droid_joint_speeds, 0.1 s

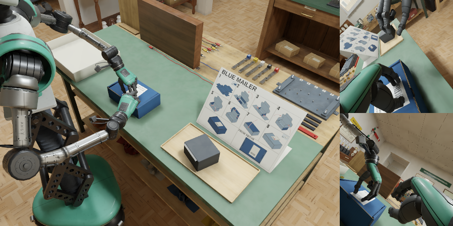R joints -32 38 -1 117 135 -28 -106, 367 -159 987, 54 54 -64, 46 44 77, 23, tips 16 28 125, 24 65 126, 6 65 125, -10 40 66, -21 39 59. L joints 51 38 -82 103 55 -44 1, 396 -9 910, 1 -1 -100, -42 91 -1, 33, tips 14 -23 124, 24 -71 125, 6 -70 125, -10 -40 66, -22 -39 60. Torso joints 400. Base. Camera 101 -1065 1847, 32 63 -71, 89 -45 0

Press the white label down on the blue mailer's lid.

[0.01, 0.00, 0.00, -0.01, 0.00, 0.00, 0.00, 0.76, 0.000, 0.000, 0.000, 0.000, 0.000, 0.000, 0.000, 0.000, 0.000, 0.000, 0.000, 0.000, 0.000, 0.000, 0.000, 0.00, -0.01, 0.00, -0.01, 0.00, 0.00, 0.00, 0.66, 0.000, 0.000, 0.000, 0.000, 0.000, 0.000, 0.000, 0.000, 0.000, 0.000, 0.000, 0.000, 0.000, 0.000, 0.000, -0.001, 0.000, 0.000, 0.00]
